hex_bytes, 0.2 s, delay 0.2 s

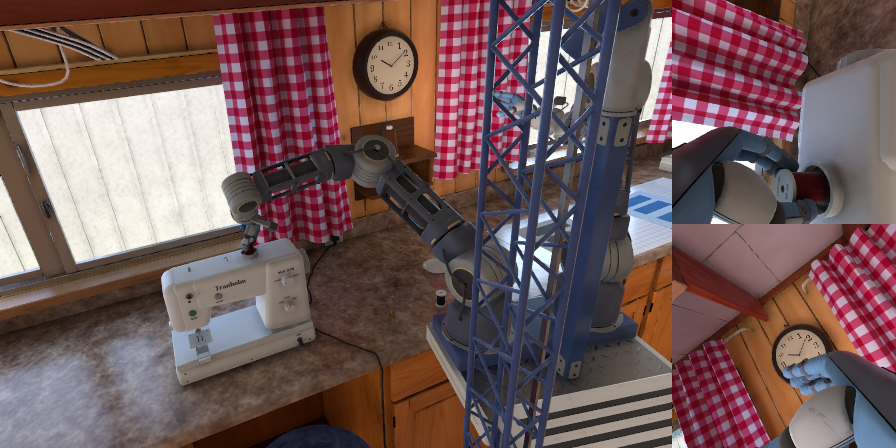R 431 249 1254, -99 -9 -8, -4 -41 91, 81, tips 13 -10 103, 18 89 104, 3 90 105, -11 90 102. L -274 510 1009, -33 94 5, -14 0 -99, 26, tips 13 -20 104, 20 -58 105, 5 -58 105, -8 -34 52. Camera 833, -3 42 90, 100 8 0

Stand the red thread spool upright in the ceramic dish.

8008008008008008000008008008008008008008008008008008008007D37ED74D800800800DC98008008008008008008008008007FD8007F2
